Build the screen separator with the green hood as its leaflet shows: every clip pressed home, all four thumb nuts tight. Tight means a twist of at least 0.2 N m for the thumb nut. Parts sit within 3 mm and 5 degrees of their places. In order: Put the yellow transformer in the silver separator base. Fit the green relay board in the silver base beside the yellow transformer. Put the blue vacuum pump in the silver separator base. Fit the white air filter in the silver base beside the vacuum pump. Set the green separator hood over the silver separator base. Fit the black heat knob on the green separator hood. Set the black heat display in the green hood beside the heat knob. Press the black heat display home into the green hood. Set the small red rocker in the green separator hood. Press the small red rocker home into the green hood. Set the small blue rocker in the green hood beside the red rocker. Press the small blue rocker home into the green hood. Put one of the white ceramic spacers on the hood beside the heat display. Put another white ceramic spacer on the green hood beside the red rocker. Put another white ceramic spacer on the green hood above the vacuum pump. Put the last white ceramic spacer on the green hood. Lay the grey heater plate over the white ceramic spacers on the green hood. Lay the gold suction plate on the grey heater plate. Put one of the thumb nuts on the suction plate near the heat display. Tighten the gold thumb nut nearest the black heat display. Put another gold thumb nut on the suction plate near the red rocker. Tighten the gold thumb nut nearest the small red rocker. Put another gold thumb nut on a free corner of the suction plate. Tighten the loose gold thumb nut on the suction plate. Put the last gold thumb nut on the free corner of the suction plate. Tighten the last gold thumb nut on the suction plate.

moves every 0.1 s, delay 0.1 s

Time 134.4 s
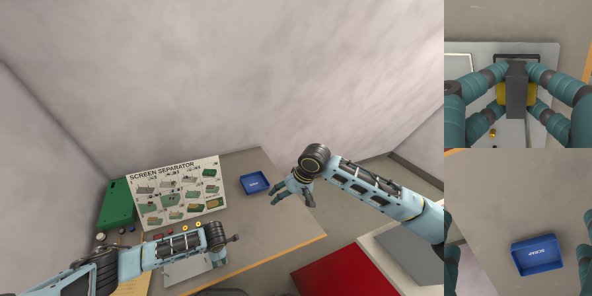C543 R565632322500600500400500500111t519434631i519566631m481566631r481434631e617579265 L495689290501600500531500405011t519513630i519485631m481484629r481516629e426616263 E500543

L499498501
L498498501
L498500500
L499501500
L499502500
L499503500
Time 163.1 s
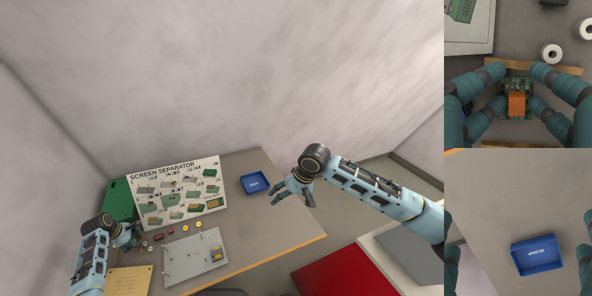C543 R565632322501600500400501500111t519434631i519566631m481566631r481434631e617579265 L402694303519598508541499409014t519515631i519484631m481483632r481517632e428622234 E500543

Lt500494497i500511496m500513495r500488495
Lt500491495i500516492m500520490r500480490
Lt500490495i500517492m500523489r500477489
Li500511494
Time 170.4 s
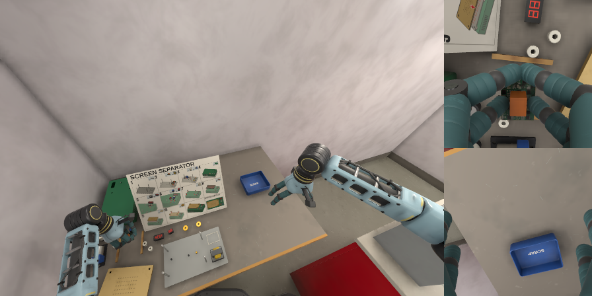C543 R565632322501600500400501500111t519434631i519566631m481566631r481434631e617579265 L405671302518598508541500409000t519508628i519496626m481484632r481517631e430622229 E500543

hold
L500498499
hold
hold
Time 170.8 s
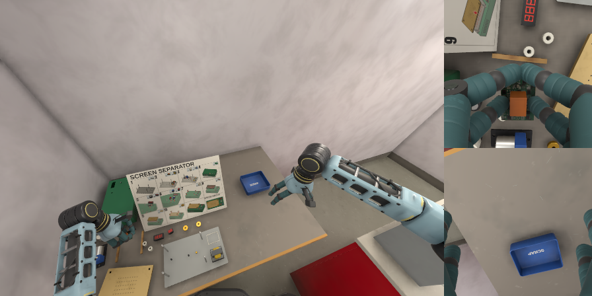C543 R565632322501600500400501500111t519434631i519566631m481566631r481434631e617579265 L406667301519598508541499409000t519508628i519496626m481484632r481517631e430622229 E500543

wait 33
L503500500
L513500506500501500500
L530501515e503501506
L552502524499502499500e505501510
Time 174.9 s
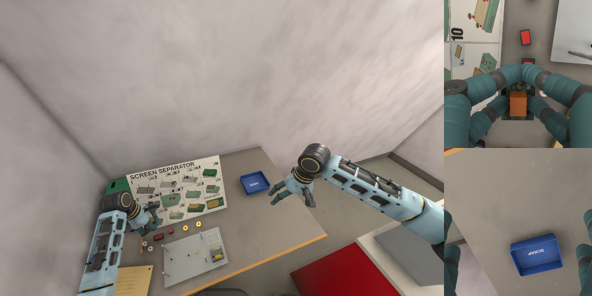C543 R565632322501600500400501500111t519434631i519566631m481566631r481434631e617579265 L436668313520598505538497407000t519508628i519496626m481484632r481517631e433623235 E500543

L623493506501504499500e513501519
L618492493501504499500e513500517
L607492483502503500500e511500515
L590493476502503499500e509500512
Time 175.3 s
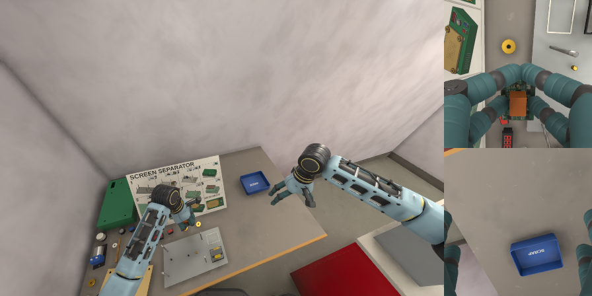C543 R565632322501600500400501500111t519434631i519566631m481566631r481434631e617579265 L470666315519598504534498406000t519508628i519496626m481484632r481517631e436623239 E500543

L570494475502502499500e507500509
L548496479502502499500
L527497486
hold
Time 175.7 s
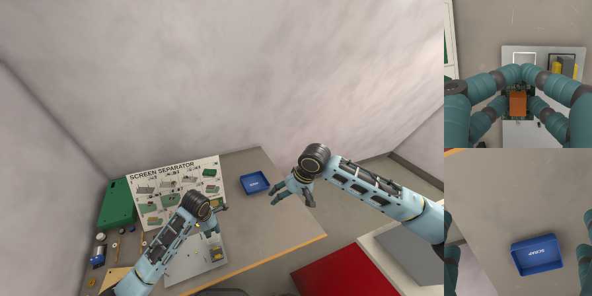C543 R565632322500600500400500500111t519434631i519566631m481566631r481434631e617579265 L492664308518598506532500405000t519508628i519496626m481484632r481517631e438623243 E500543

hold
hold
hold
hold
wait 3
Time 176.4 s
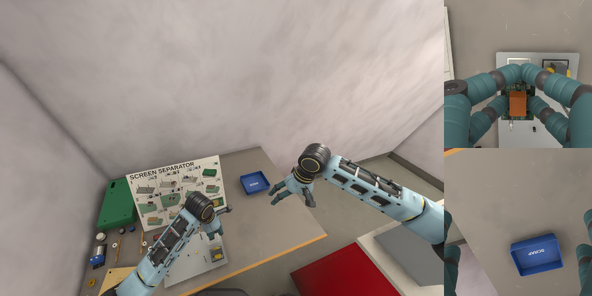C543 R565632322500600500400500500111t519434631i519566631m481566631r481434631e617579265 L494664307519598506532500405000t519508628i519496626m481484632r481517631e439623242 E500543

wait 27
L498509499
L498519498
L498527498e496500499
L499529499500500499500
L499530499
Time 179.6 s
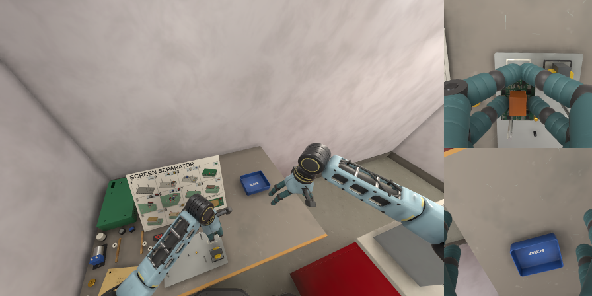C543 R565632322500600500400500500111t519434631i519566631m481566631r481434631e617579265 L494670307519598506532500405000t519508628i519496626m481484632r481517631e438623242 E500543

L499530499
L499531498
L499531498
L499531498
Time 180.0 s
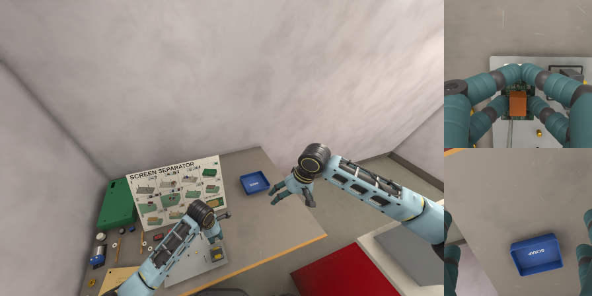C543 R565632322500600500400500500111t519434631i519566631m481566631r481434631e617579265 L494680307520598506532499405000t519508628i519496626m481484632r481517631e439623241 E500543

L499529499500500500500
L499521499
hold
hold
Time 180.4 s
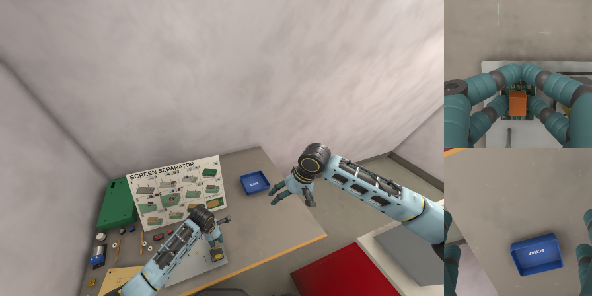C543 R565632322500600500400500500111t519434631i519566631m481566631r481434631e617579265 L494689307519598506532499405000t519508628i519496626m481484632r481517631e440623242 E500543

hold
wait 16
L498500499
hold
L498501498
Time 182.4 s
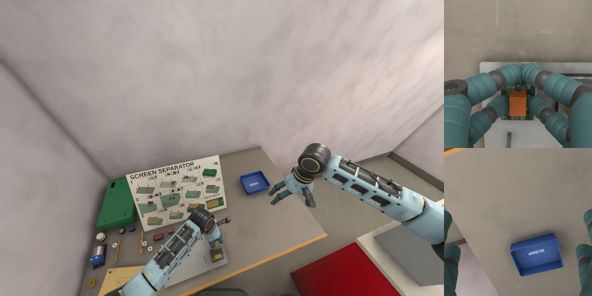C543 R565632322500600500400500500111t519434631i519566631m481566631r481434631e617579265 L494690307520598506532499405000t519508628i519496626m481484632r481517631e440623242 E500543

L498501499
L498501498
hold
L498501499
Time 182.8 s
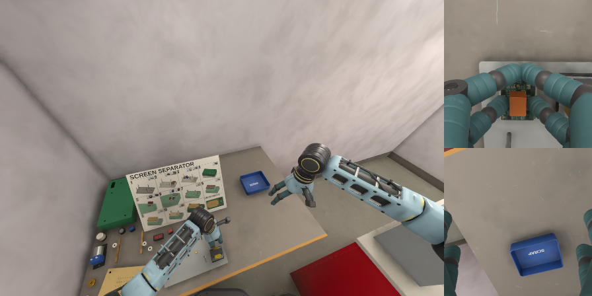C543 R565632322500600500400500500111t519434631i519566631m481566631r481434631e617579265 L494690307520598506532499405000t519508628i519496626m481484632r481517631e439623241 E500543

L498502499
hold
L499502499
L499500499
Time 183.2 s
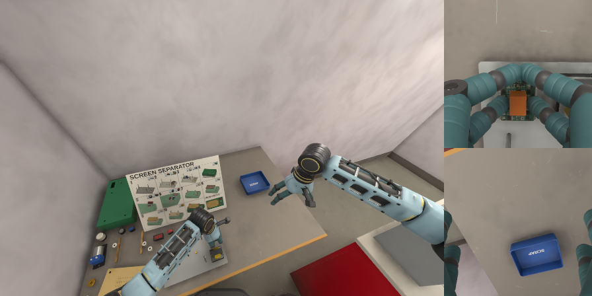C543 R565632322500600500400500500111t519434631i519566631m481566631r481434631e617579265 L493691307520598506532499405000t519508628i519496626m481484632r481517631e439623242 E500543

hold
hold
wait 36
L499499499
hold
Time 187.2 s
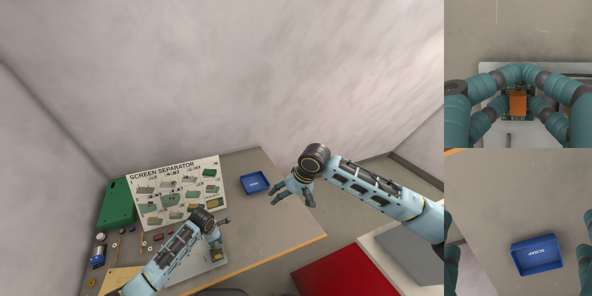C543 R565632322500600500400500500111t519434631i519566631m481566631r481434631e617579265 L494691307520598506532499405000t519508628i519496626m481484632r481517631e439623242 E500543

L500499499
hold
L499500500
hold
L499501499
L499502499
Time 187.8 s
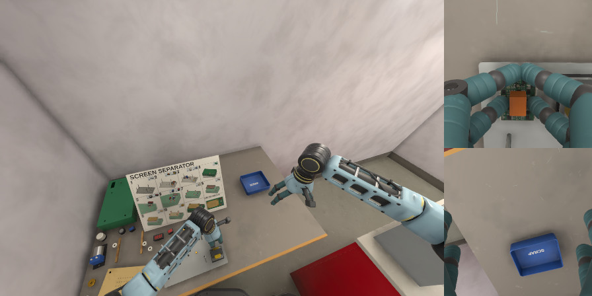C543 R565632322500600500400500500111t519434631i519566631m481566631r481434631e617579265 L494691307520598506532499405000t519508628i519496626m481484632r481517631e440623242 E500543

hold
L499502498
L499503498
hold
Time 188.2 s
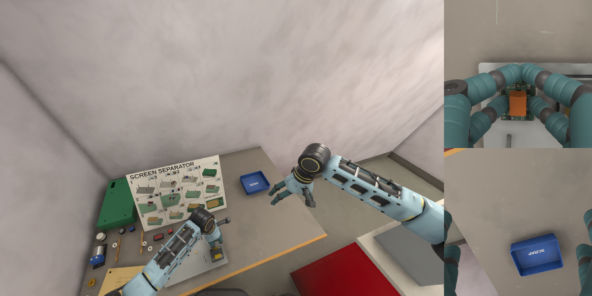C543 R565632322500600500400500500111t519434631i519566631m481566631r481434631e617579265 L494691307519598506532499405000t519508628i519496626m481484632r481517631e440623242 E500543

L499500499
hold
hold
hold
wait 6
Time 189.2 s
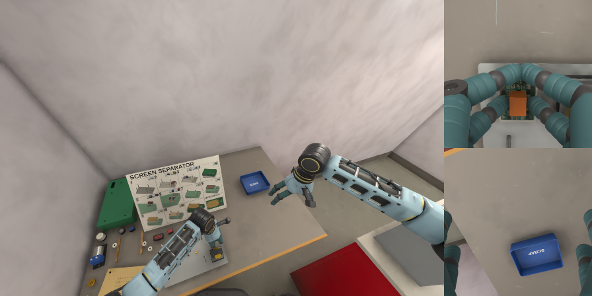C543 R565632322500600500400500500111t519434631i519566631m481566631r481434631e617579265 L494691307520598506532499405000t519508628i519496626m481484631r481517631e440623242 E500543

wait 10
Lm500522489r500478490
Lt500501500i500501499m500515493r500485493
Lt500509503i500490503m500503498r500497498
Lt500514504i500483505m500495500r500505500
Lt500512503i500484504m500494500r500506500
Lm500493500
Lm500497500r500503500
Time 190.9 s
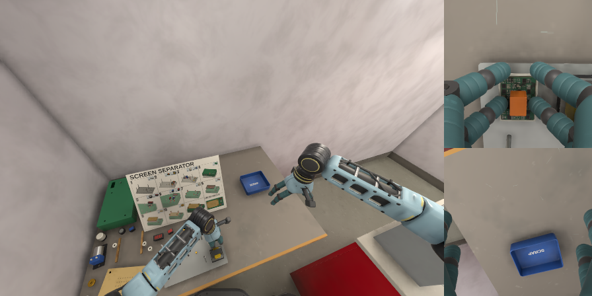C543 R565632322500600500400500500111t519434631i519566631m481566631r481434631e617579265 L494691307520598506532499405023t519521631i519482631m481480631r481521631e440623242 E500543

hold
hold
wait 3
L499492499499500501500
L499486499499500503500
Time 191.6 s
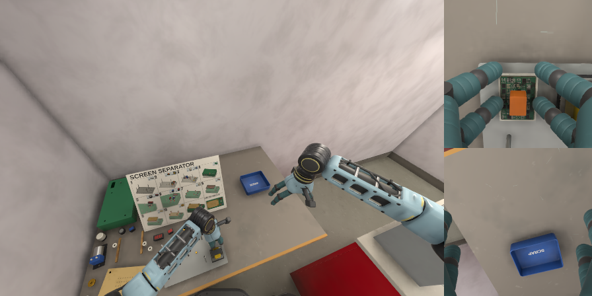C543 R565632322500600500400500500111t519434631i519566631m481566631r481434631e617579265 L494691307520598506532499405027t519522631i519479631m481478631r481522631e440623242 E500543

L499480499499500505500
L499479499499500506500
L499479499499500506500
L499480499498500505500
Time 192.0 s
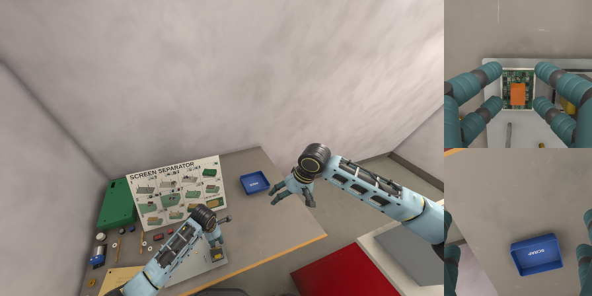C543 R565632322500600500400500500111t519434631i519566631m481566631r481434631e617579265 L494685307515599505532500405027t519522631i519479631m481478631r481522631e441623243 E500543

L499485499499500504500
hold
hold
hold
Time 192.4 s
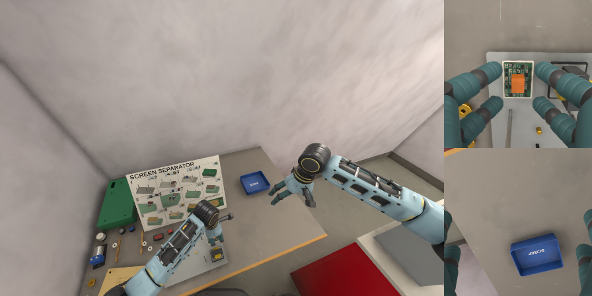C543 R565632322500600500400500500111t519434631i519566631m481566631r481434631e617579265 L494681306511599504532500405027t519522631i519479631m481478631r481522631e441623244 E500543

hold
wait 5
L500499488499500502500t500495500i500504500m500505500r500496500
L501498477498500503500
L502498468498500505500t500494500i500504500m500505500r500495500
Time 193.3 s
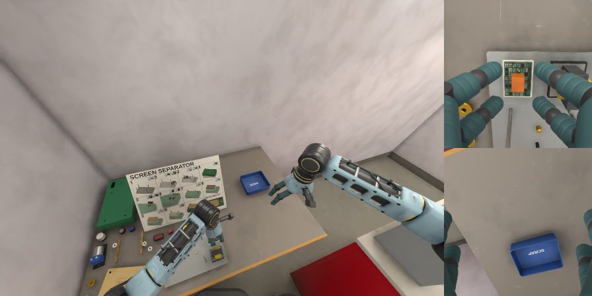C543 R565632322500600500400500500111t519434631i519566631m481566631r481434631e617579265 L494680305509600503531500405023t519520631i519480631m481480631r481521631e441623242 E500543

L502499465498500506500t500494500i500504500m500505500r500495500
L503500465498500506500t500494500i500504500m500505500r500496500
L503500467498500506500t500494500i500504500m500505500r500496500
L502500476t500494500i500504500m500505500r500496500
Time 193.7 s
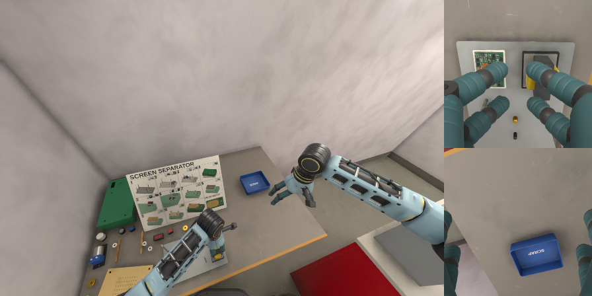C543 R565632322500600500400500500111t519434631i519566631m481566631r481434631e617579265 L495680296504600501531500405013t519513631i519484631m481485631r481516631e441624238 E500543

L501499486t500494500i500504500m500505500r500496500
Lt500494500i500504500m500505500r500496500
Li500504500m500505500r500496500
Li500504500m500505500r500496500
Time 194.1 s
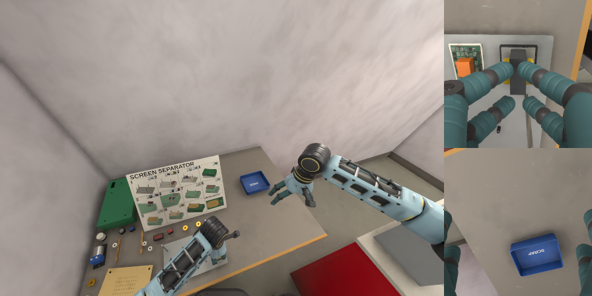C543 R565632322500600500400500500111t519434631i519566631m481566631r481434631e617579265 L495680290500600500531500405001t519506631i519489631m481490631r481512631e442624235 E500543

Li500504500m500504500r500496500
L499500499i500502500r500495500
L499501499t500499499i500501500m500501500r500497500
L499502499t500496497i500506497m500506497r500495497
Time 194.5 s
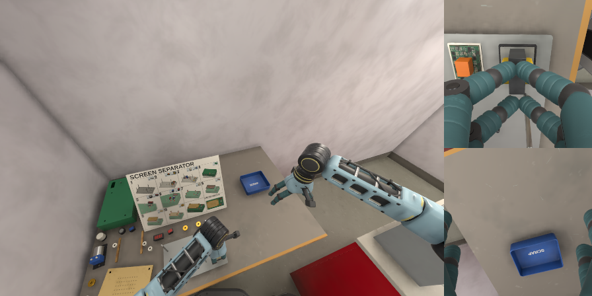C543 R565632322500600500400500500111t519434631i519566631m481566631r481434631e617579265 L495680290500600500531500405000t519505632i519491631m481494632r481508631e442624235 E500543

L499502499t500492496i500512495m500512494r500490495
L499503499t500489495i500517492m500517491r500485492
L499503498r500485492
L499503498t500490495
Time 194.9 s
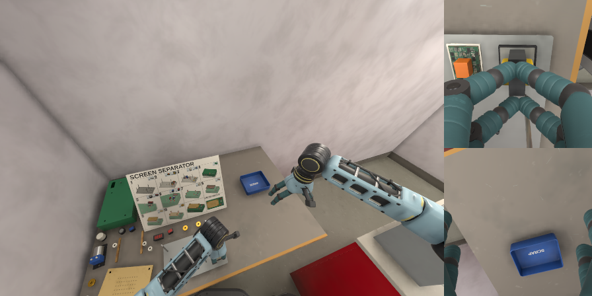C543 R565632322500600500400500500111t519434631i519566631m481566631r481434631e617579265 L495681290500600500531500405000t519503631i519492631m481496631r481507631e442624235 E500543

L499502499
L499502499
L499502499
L499503499i500516492
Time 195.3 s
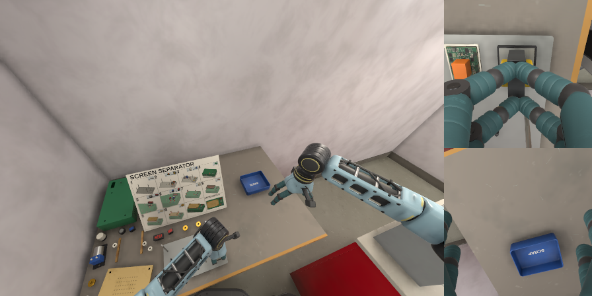C543 R565632322500600500400500500111t519434631i519566631m481566631r481434631e617579265 L495682289500600500531500405000t519503631i519492631m481496631r481507630e442624235 E500543

L499503500
L498503500
L498503500
L498503499
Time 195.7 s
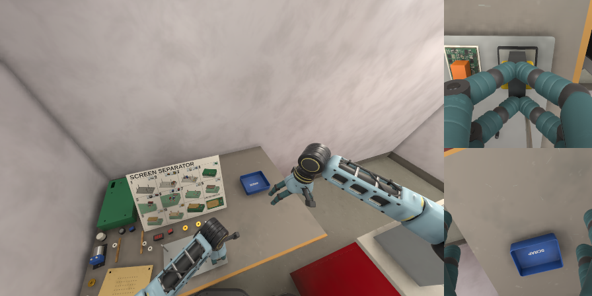C543 R565632322500600500400500500111t519434631i519566631m481566631r481434631e617579265 L495683290500600500531500405000t519503631i519492631m481496631r481507630e442624235 E500543

hold
L499500499
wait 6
L499502498
L498505498
L498507498
L498509498
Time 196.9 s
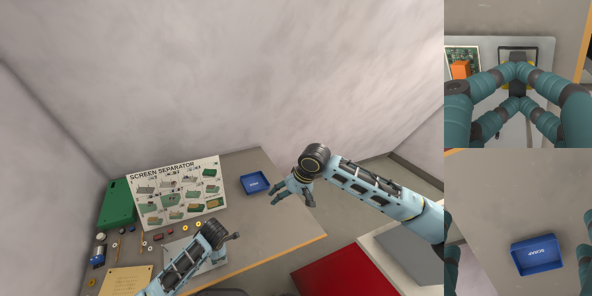C543 R565632322500600500400500500111t519434631i519566631m481566631r481434631e617579266 L495683290500600500531500405000t519503630i519493631m481496630r481507630e442624235 E500543

hold
L499510498
hold
hold
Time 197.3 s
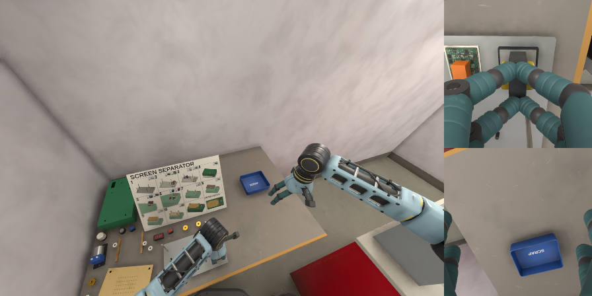C543 R565632322500600500400500500111t519434631i519566631m481566631r481434631e617579266 L495683290500600501531500405000t519503630i519493630m481496630r481507630e442624236 E500543

hold
hold
L498509498
hold
hold
hold
L498510498
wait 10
L498491500t500494496i500512494m500512494r500489494
L498481499t500511501i500495500m500493500r500506500
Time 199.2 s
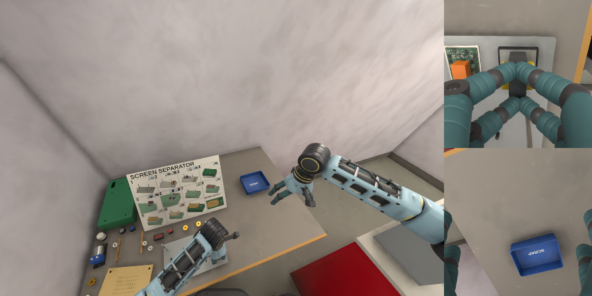C543 R565632322500600500400500500111t519434631i519566631m481566631r481434631e617579266 L495683290500600501531500405000t519503630i519493630m481496630r481507630e442624236 E500543

L498469500t500529502i500473502m500470502r500528502
L498462499t500533502i500464501m500461501r500536501
L498459499t500530499i500469500m500467500
L499460499t500517499
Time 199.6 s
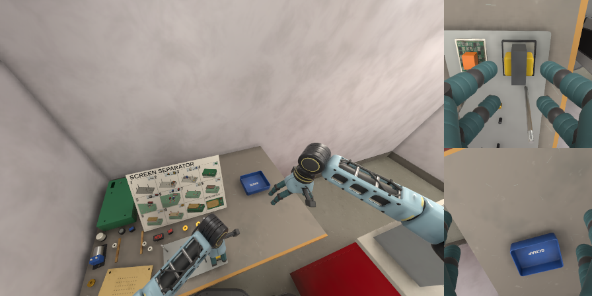C543 R565632322500600500400500500111t519434631i519566631m481566631r481434631e617579265 L495672290501600500531500405056t519536632i519464632m481464632r481537632e442624235 E500543

L499471500t500508499
hold
hold
hold
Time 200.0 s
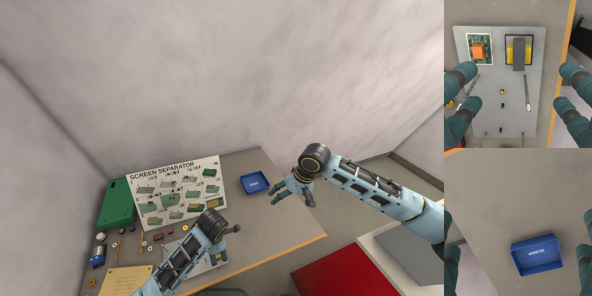C543 R565632322500600500400500500111t519434631i519566631m481566631r481434631e617579265 L494665290500600500531500405071t519544631i519457631m481456631r481543631e442624236 E500543

L499499499
hold
L489500500500499500500
L471500502500497500500
L454500504500496500500
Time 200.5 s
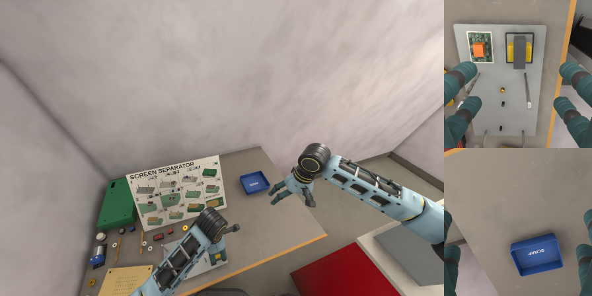C543 R565632322500600500400500500111t519434631i519566631m481566631r481434631e617579265 L493665290500600500532500405071t519544631i519456631m481456631r481543631e442624236 E500543

L442500505500495500500
L439500505500495500500
L439500504500494501500
L440500503500494501500
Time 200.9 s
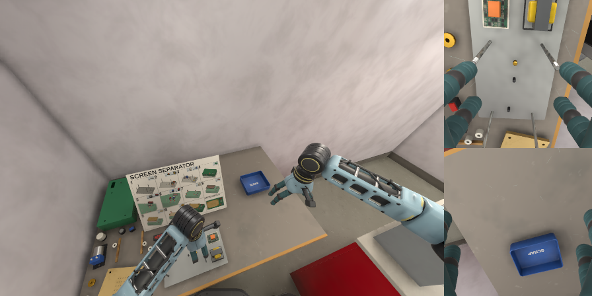C543 R565632322500600500400500500111t519434631i519566631m481566631r481434631e617579265 L473665292501600500538499407071t519544631i519456631m481456631r481544631e430623230 E500543

L440499503500494501500e466491488
L440498504500494501500
L439498505500494501500
L438499505500494501500
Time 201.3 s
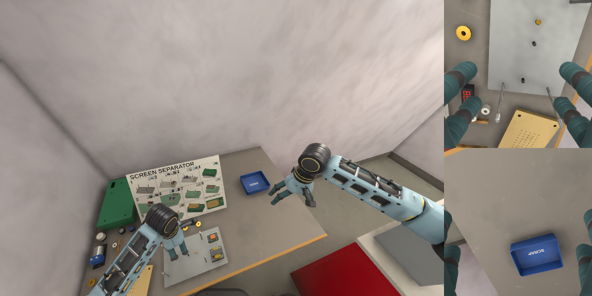C543 R565632322500600500400500500111t519434631i519566631m481566631r481434631e617579265 L456664293501600500543499410071t519544631i519456631m481456631r481544631e422620227 E500543

L437500507500494501500
L438500506500494501500
L438500505500494501500
L448499503
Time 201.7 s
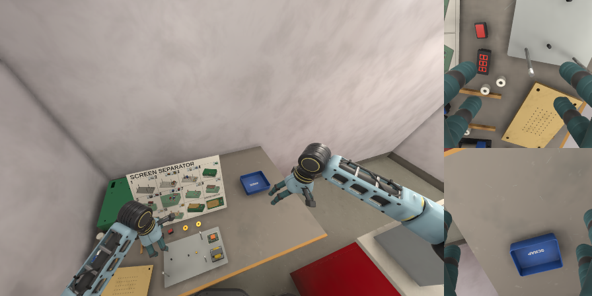C543 R565632322500600500400500500111t519434631i519566631m481566631r481434631e617579265 L434664296501600499550499414071t519544631i519456631m481456631r481544631e412616223 E500543

L467499501
L484499500
L495499499501499500500
hold
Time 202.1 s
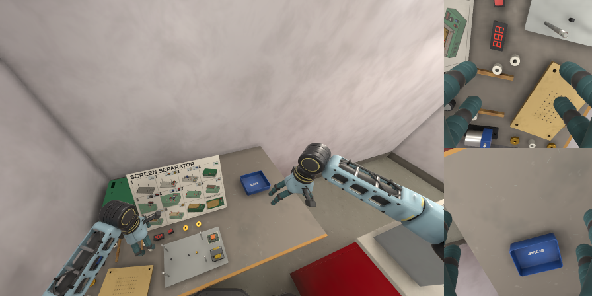C543 R566632322501600500400501500111t519434631i519566631m481566631r481434631e618579265 L426664296500600500552499415071t519544631i519456631m481456631r481544631e409614222 E500543

L500500499
hold
L499500499
L492500503500501501500
L473499510502502503500e503502505
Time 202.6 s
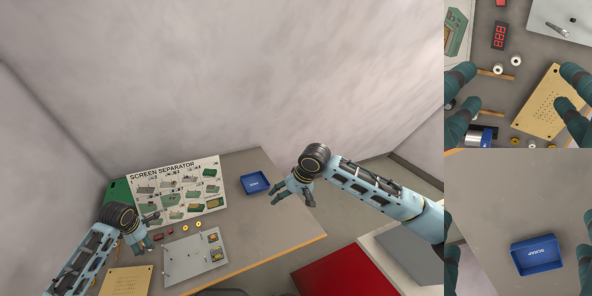C543 R565632322500600500400500500111t519434631i519566631m481566631r481434631e617579265 L426664296500600500552500415071t519544631i519456631m481456631r481544631e409614222 E500543

L445498517503504506500e509506507
L417498518503505508500e514509509
L397500508501507508500e517510511
L390505490499507506500e520511512
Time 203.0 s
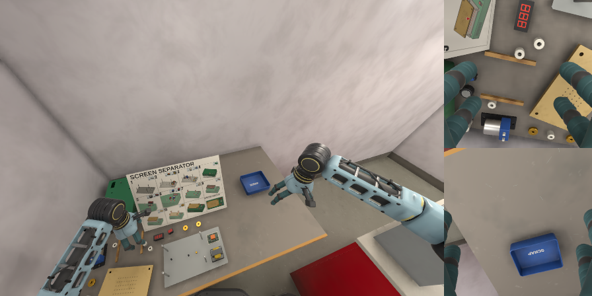C543 R565632322500600500400500500111t519434631i519566631m481566631r481434631e617579265 L407664302495600503548505413071t519544631i519456631m481456631r481544631e412616225 E500543

L398512471496507503500e521511511
L418517458495507501500e519509510
L443517458495506499500e516507507
L467513468496504499500
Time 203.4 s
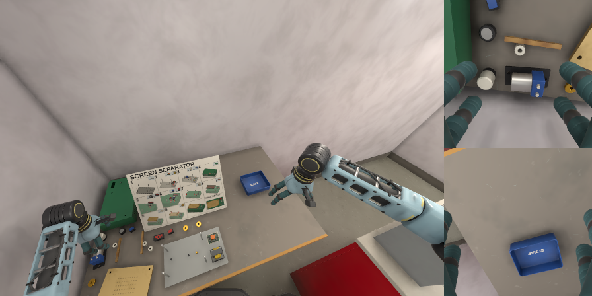C543 R566632322501600500400501500111t519434631i519566631m481566631r481434631e618579265 L376667294493600500541503409071t519544631i519456631m481456631r481544631e418619228 E500543

hold
hold
hold
L500500498
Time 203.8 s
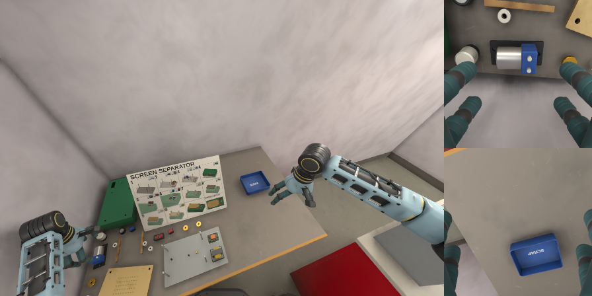C543 R566632322501600500400501500111t519434631i519566631m481566631r481434631e617579266 L370670288494600498539500408071t519544631i519456631m481456631r481544631e419619228 E500543

hold
hold
hold
hold
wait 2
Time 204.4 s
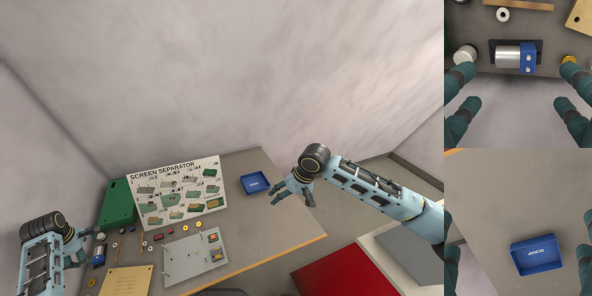C543 R566632322501600500400501500111t519434631i519566631m481566631r481434631e617579265 L370670288494600497539500408071t519544631i519456631m481456631r481544631e419619228 E500543

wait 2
L498510499
L497521498
L495530498
L495531498
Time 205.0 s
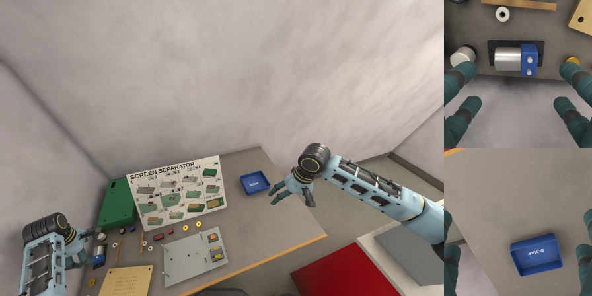C543 R565632322501600500400501500111t519434631i519566631m481566631r481434631e617579265 L369675288494600497539500408071t519544631i519456631m481456631r481544631e419619228 E500543

L496522498
L498512499
hold
hold
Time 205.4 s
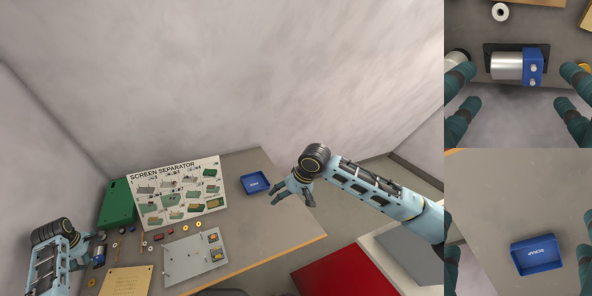C543 R566632322501600500400501500111t519434631i519566631m481566631r481434631e618579265 L368681288494600497539500408071t519544631i519456631m481456631r481544631e419619229 E500543

hold
hold
hold
hold
L501499499
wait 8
L500500499
L500502499
L500504500
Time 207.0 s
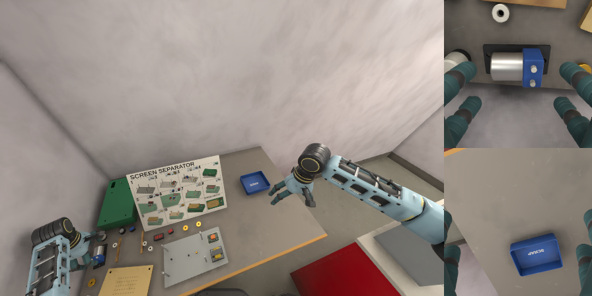C543 R566632322501600500400501500111t519434631i519566631m481566631r481434631e617579265 L368681288494600498539500408071t519544631i519456631m481456631r481544631e419619229 E500543

L500506500
L500507500
L500507499
L500507499
